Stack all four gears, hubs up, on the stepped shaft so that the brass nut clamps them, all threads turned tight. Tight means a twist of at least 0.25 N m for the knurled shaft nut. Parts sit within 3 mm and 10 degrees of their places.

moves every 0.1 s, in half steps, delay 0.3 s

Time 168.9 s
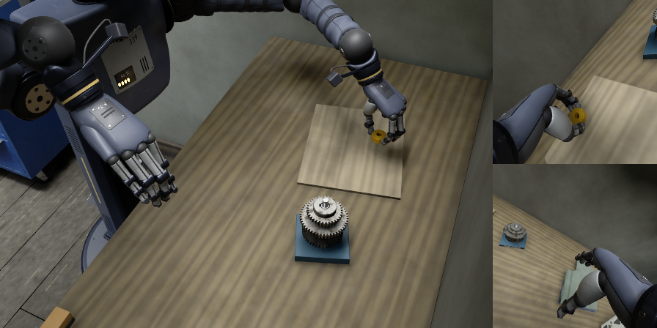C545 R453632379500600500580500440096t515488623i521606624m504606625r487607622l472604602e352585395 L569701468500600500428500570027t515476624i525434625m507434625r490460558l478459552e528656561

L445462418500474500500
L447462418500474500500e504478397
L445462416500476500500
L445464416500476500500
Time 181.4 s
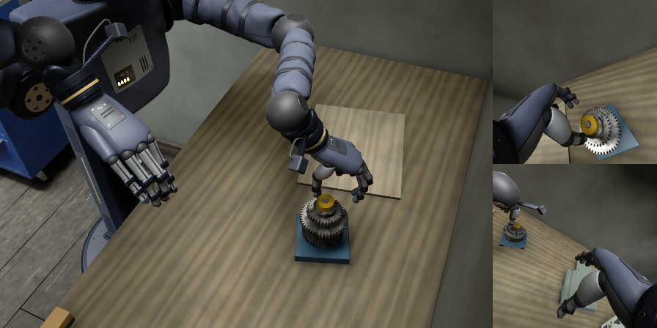C545 R453632379500600500580500440096t515488623i521606624m504606625r487607622l472604602e352585395 L537684409500600500400500507058t511495624i524421625m506422625r490460566l479460559e518645491

L485502465t510495501
L469500470t509500501
L459500483t508505501
L452502498t505509502
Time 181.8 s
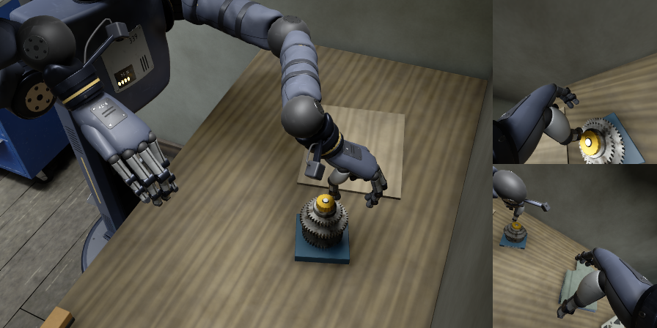C545 R453632379500600500580500440096t515488623i521606624m504606625r487607622l472604602e352585395 L542684405500600501400500507044t508481623i524421625m506422625r490460566l479460559e515644487

L447502520500500496500t502514502e513504517
L449502538499500492500t498518502
L471498533499500492500t495513501
L491498515t496503500
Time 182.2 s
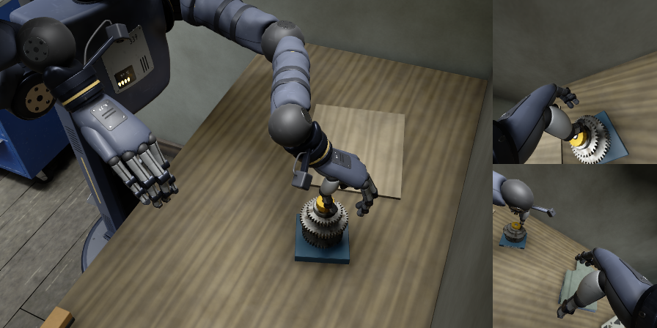C545 R453632379500600500580500440096t515488623i521606624m504606625r487607622l472604602e352585395 L536684401500600500400500507035t520471623i524421625m506422625r490460566l479460559e512645483

Lt497497500
hold
hold
hold
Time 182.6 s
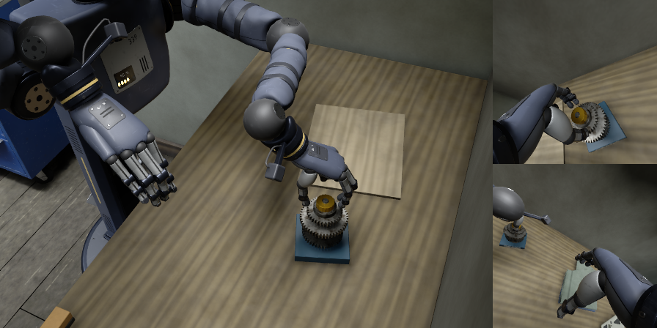C545 R452632379500600500580500440096t515488623i521606624m504606625r487607622l472604602e352585395 L529684406505600499400505507052t517489625i524421625m506422625r490460566l479460559e515646487

Lt500492500i500509500m500508500
Lt500488500i500512500m500512500
Lt500488500i500513500m500512500
L500500500t500488500
